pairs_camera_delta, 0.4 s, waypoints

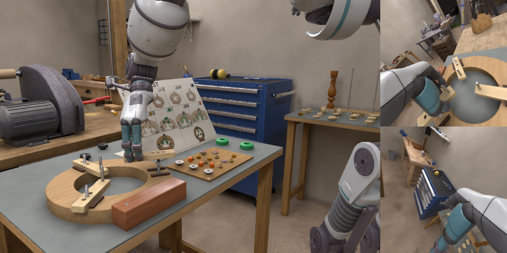R 533 -561 1422, 0 97 24, -5 -24 97, 119, tips 21 -14 152, 30 130 154, 6 130 155. L -150 72 817, 4 97 23, -6 -23 97, 28, tips 21 -30 153, 33 -82 154, 8 -74 155. Base. Camera 373, 0 -97 -24

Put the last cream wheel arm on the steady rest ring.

R: position x=+0 y=+0 z=+0 | L: position x=-1 y=+6 z=+1 rotation rx=-0.4 ry=-0.5 rz=-0.6 grip=-15 thumb thumb_x=+1 thumb_y=-23 thumb_z=-6 index index_x=-1 index_y=+7 index_z=-2 middle middle_x=-1 middle_y=+14 middle_z=-6 | base forward=+0 left=+0 turn_left=+0.0
